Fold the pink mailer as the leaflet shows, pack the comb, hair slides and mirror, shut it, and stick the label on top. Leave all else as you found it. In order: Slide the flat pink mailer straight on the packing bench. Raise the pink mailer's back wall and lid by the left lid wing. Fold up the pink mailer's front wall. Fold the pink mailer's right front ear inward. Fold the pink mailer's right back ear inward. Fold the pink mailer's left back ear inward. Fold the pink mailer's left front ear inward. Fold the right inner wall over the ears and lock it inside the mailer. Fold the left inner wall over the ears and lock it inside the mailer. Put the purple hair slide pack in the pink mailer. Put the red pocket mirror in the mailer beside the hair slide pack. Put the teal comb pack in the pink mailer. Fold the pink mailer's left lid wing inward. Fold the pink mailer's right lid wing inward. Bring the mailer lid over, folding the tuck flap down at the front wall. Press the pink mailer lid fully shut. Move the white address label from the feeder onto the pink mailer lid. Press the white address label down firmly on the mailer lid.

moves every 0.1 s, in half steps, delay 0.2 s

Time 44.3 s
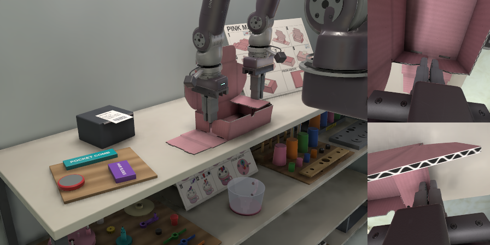C521 R555586520500600500574500568007e579465504 L516591487503600508567503426007e531471457

R498518502
hold
hold
L501516496498500498500
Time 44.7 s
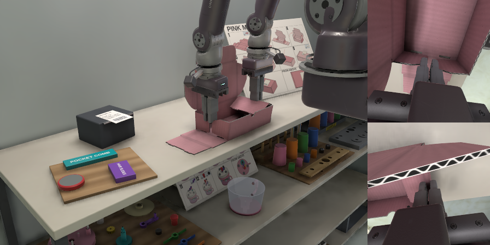C521 R555587520500600500574500568007e579466504 L516591487503600508567504426007e531471457

L508496491507498495500
L513472486515492489493
L515462487509462484500
L513466488500428478500
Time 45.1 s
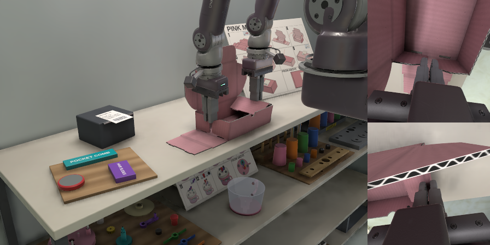C521 R554587520500600500574500568007e579466504 L517590486504599510567505426007e531471455

L512476492493412476500
L511480496491410476500
L512488502491410476500
L513494509490410478500
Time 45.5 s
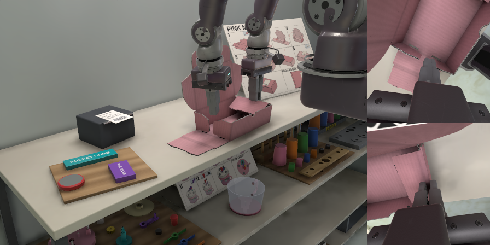C521 R554587520500600500574500568007e579466504 L520584484511598516592496461000e531465450

L511496515488416479500
L511498518490424480500
L511500525492434480500
L516500532494444478500
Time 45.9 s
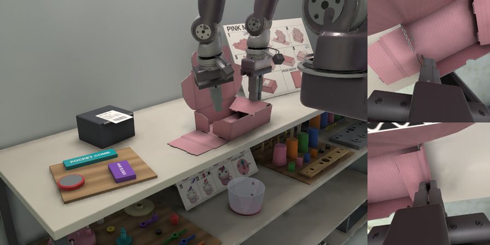C521 R554587520500600500574500568008e579466504 L522582485516597517595480524000e531463451

L531498541505462473500
L547498552520476463500
L563498564533490458500
L573500572539498459500
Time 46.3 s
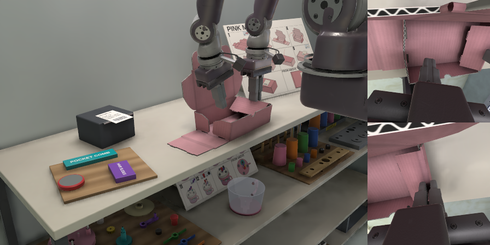C521 R554587520500600500574500568008e579466504 L526582491524595522573468560000e530465454

L577506575533500470500
L574516570520500482500
L553534549512500492500
R504512499498500502500 L527550526
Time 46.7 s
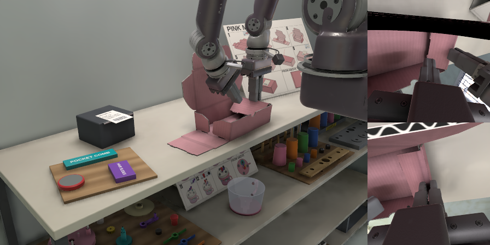C521 R554587520500600500574500568008e579466504 L540583506546578542557437553000e530475457

R503512496485500513500 L513550509
R500510498475500525500 L507544504
R500508498464500536500 L509536506
R500506498459500543492 L513530509500500500500
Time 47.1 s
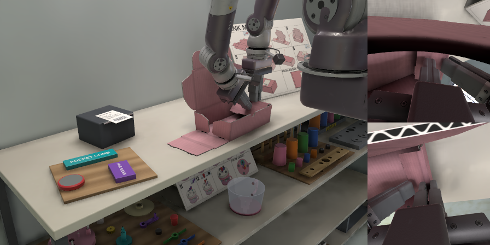C521 R554587520496600496573506568008e580466506 L547591513549574546554433551000e532485462

R500508500463500542500 L516522513
R502510502471500533500 L519516516
R504512501484500517500 L520508514
R500514498495502503500e502518511 L520504514e511502516
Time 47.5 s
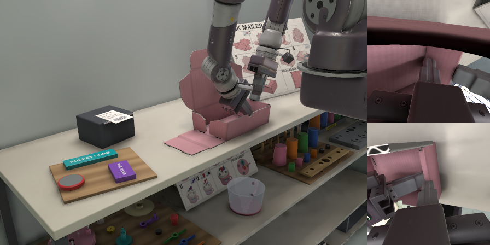C521 R553587520469591471566542562000e589470518 L550598515549574546554433550000e533491465

R497516495501502496500 L520498514
R495516493 L521496516
R495518493 L519494516
L516492513
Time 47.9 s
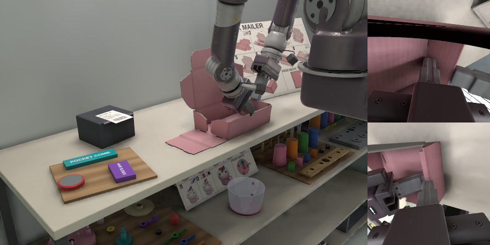C521 R554587520463586466563551559000e591472521 L552597517549574546554433551000e535490467

R496520491509500487500 L514494511
R496520491524500472500 L513498509
R498520489534500462500 L511502506
R498524491534500464500 L509506506
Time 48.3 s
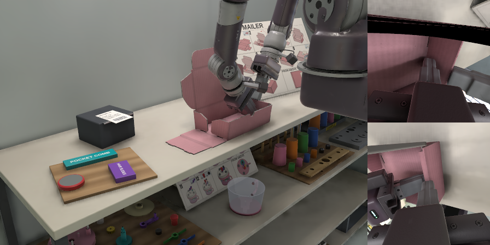C521 R554587521466589468565546560000e591471520 L553597518547576545555434552000e536490467

R498526491528500471500 L505508505
R497526493519500477500 L504510503
R499528494514498482500 L498510498
R499530494513498484500 L490506490
